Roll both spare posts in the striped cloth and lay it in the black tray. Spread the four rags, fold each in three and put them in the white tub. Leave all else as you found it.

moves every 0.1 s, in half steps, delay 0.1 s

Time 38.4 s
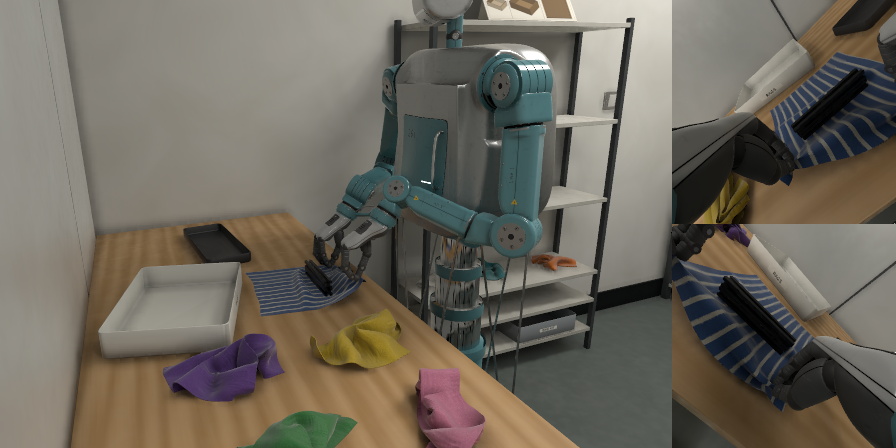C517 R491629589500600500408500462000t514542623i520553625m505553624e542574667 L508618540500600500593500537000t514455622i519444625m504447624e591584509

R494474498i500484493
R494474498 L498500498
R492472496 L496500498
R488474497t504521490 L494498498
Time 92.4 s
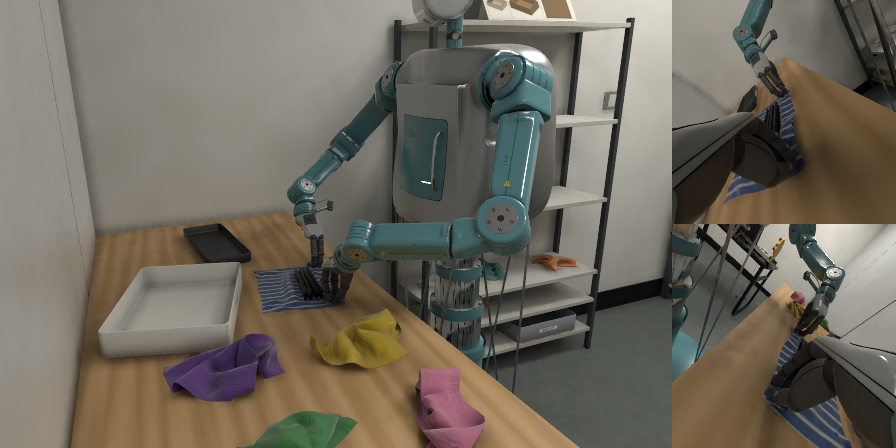C517 R482628588503599486521485403005t515537624i521557625m504557625e507557674 L495629530493599512550514414000t515458622i521446624m504444624e573570478

Rt502497501 Lt501500500
R500498500502502500500t502495501i500501500m500502500 L500498500t500502501i500499501m500500501
R500484500502508500500 L500496500t500503501
R500470498504514500500t501494501i500503500m500503500 L500492498
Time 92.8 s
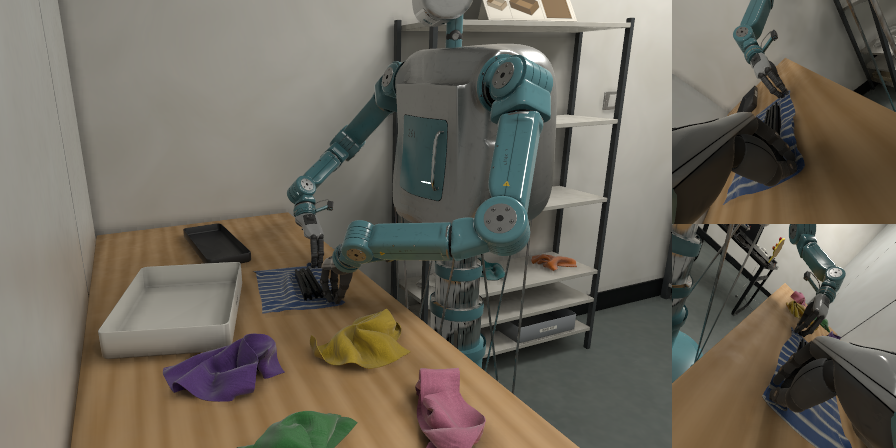C517 R482628588503599486521486403006t516536624i521557625m504557625e507557674 L495628531493599512550514414000t516459623i521446624m504444624e573570478

R502464498504518500500t499498500 L500488498
R504468496504522500500t498500499m500502500 L500486500
R504480496506526500500i500501500 L500488500
R506488494508528498500i500501500 L500488498t500503500i500498500m500499500
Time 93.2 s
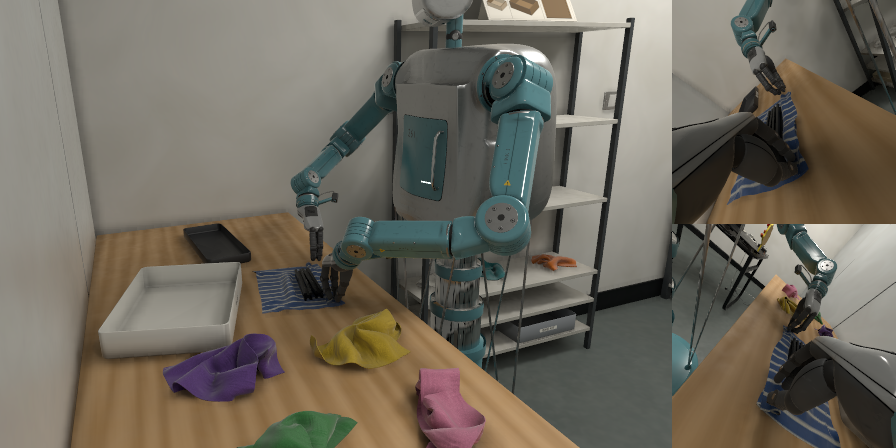C517 R482622588502599489509489401014t516532625i521560625m504560625e507554677 L495626530493599512550514414001t516461624i521445625m504444625e573570477

R505492490510530497500 L502486498
R507494486510532497500t500499500i500502500m500501500 L502486498
R509494485510534495500 L500486498m500499500
R511494483510534495500m500502500 L500486498t500502500i500498500m500498500
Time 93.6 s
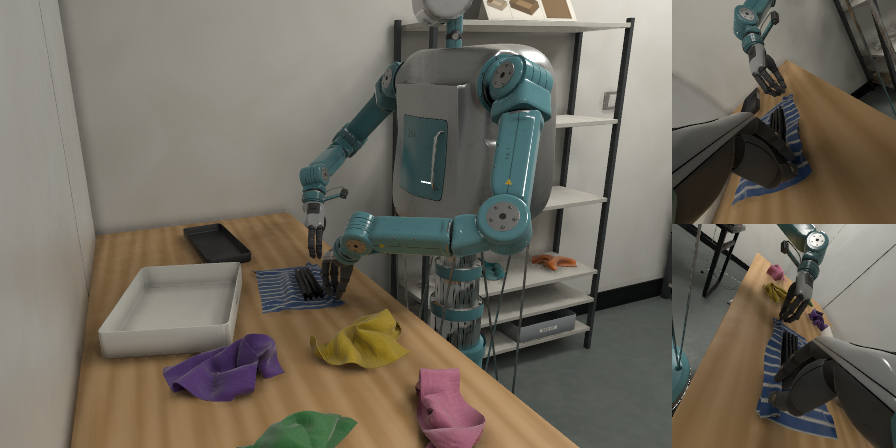C517 R484620586501600495487495401014t515532624i521561625m504561625e509555677 L496624530493599512550514414005t515463624i521443625m504443625e574569476

R509494482510536497500 L502486498498500498500m500498500
R511496479510536497500t500499500i500501500 L502486496496498498500t500503500i500497500m500497500
R511496477512536495500 L504486498496498498500m500497500
R513498477512538495500t500498500i500501500m500501500 L504486496496498496500t500504500i500496500m500496500
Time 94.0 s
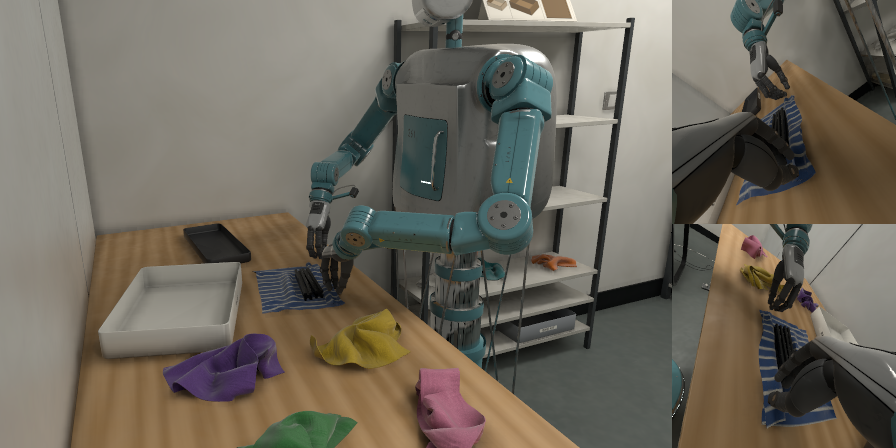C517 R486618583504600501463503407016t515531624i521562625m504563625e514562673 L496621529494599511550512414009t515465624i521441625m504441625e573568475

R511498477512538497500i500501500 L506486496496500496500
R511498479510536497500m500501500 L506488496496500498500t500504500i500496500m500497500
R511498479510536495500 L508488496496500498500m500498500
R511500479510536493500 L510488495496498496500t500503500i500497500m500497500
